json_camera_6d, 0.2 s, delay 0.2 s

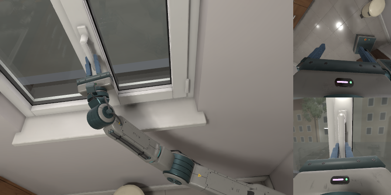R -189 -132 753, -22 -92 33, 97 -25 -4, 18. L -361 684 460, 13 61 78, 66 -64 39, 110. Camera 1969, -13 -61 -78
{"right": {"position": [-0.189, -0.132, 0.753], "rotation": [-0.122, -0.309, -0.943, 0.967, -0.250, -0.043], "gripper": 0.018}, "left": {"position": [-0.361, 0.684, 0.460], "rotation": [-0.738, -0.463, 0.491, 0.662, -0.640, 0.391], "gripper": 0.110}}

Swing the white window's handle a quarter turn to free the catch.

{"right": {"position": [-0.143, -0.147, 0.741], "rotation": [-0.472, -0.213, -0.855, 0.821, -0.459, -0.339], "gripper": 0.000}, "left": {"position": [-0.362, 0.684, 0.462], "rotation": [-0.738, -0.463, 0.491, 0.662, -0.641, 0.390], "gripper": 0.110}}
